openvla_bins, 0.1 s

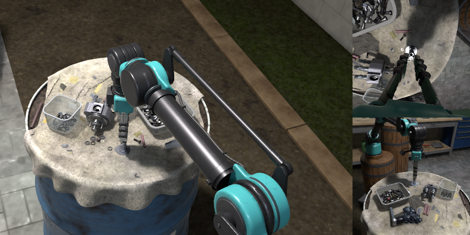R -150 41 1283, -11 72 69, 0 69 -72, 18. Camera 1009, 11 -72 -69

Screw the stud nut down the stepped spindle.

128 128 128 132 99 100 39
